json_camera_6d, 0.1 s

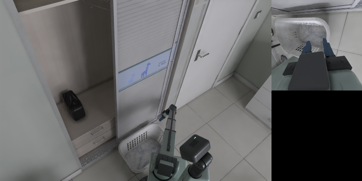R 290 326 2345, -48 64 60, 59 -26 76, 42. Camera 2418, 5 -64 -77
{"arm": {"position": [0.290, 0.326, 2.345], "rotation": [-0.646, -0.721, 0.250, 0.590, -0.265, 0.762], "gripper": 0.042}}

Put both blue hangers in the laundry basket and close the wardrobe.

{"arm": {"position": [0.310, 0.276, 2.343], "rotation": [-0.579, -0.802, 0.148, 0.638, -0.333, 0.694], "gripper": 0.042}}
